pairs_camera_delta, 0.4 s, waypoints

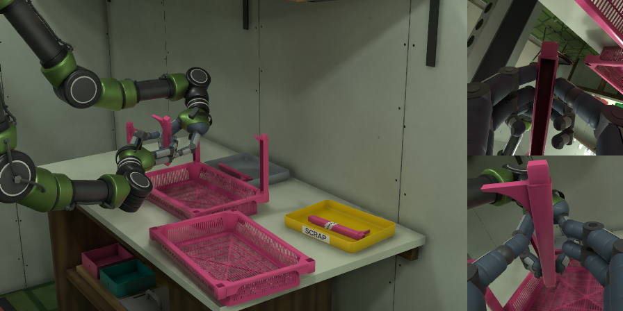R -178 -40 1856, 50 -41 76, 85 41 -33, 32, tips 0 -25 145, 12 24 146, -12 24 147. L -168 -11 1920, -54 70 -47, 84 44 -31, 13, tips 0 15 146, 12 -15 147, -12 -15 146. Base. Camera 758, -2 -95 -31

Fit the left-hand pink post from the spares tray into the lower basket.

R: position x=+3 y=-2 z=+5 rotation rx=-0.1 ry=+0.0 rz=+0.0 grip=-2 thumb thumb_x=+0 thumb_y=+2 thumb_z=+0 index index_x=+0 index_y=-3 index_z=+0 middle middle_x=+0 middle_y=-2 middle_z=+0 | L: position x=+0 y=+0 z=+0 grip=-13 thumb thumb_x=+0 thumb_y=-10 thumb_z=-4 index index_x=+0 index_y=+11 index_z=-4 middle middle_x=+0 middle_y=+8 middle_z=-2 | base forward=+0 left=+0 turn_left=+0.0
